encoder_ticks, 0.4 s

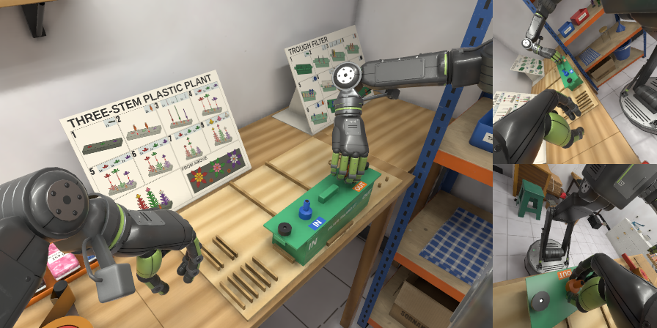R joints 95 56 -110 83 129 -90 -116, 412 -311 114, -1 -1 -100, -72 69 0, 19, tips 14 30 124, 21 64 126, 4 64 125, -13 58 122, -27 60 109. L joints 87 64 -83 114 116 -67 -44, 389 184 201, -1 0 -100, -1 100 0, 20, tips 15 -30 124, 24 -64 126, 6 -65 126, -10 -40 66, -21 -39 60. Torso joints 459. Base. Camera 110 300 614, 59 -54 -60, -67 -74 0
3130,2690,794,2988,3514,1023,732,19,14,30,124,21,64,126,4,64,125,-13,58,122,-27,60,109,3040,2780,1107,3340,3369,1284,1542,20,15,-30,124,24,-64,126,6,-65,126,-10,-40,66,-21,-39,60,459,0,0,2048

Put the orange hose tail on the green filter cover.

3161,2893,777,3186,3475,1375,1233,5,16,46,119,20,54,123,4,59,123,-13,59,122,-27,60,109,3040,2779,1107,3339,3369,1284,1542,20,15,-29,124,24,-63,126,6,-65,126,-10,-40,66,-21,-39,60,459,0,0,2048
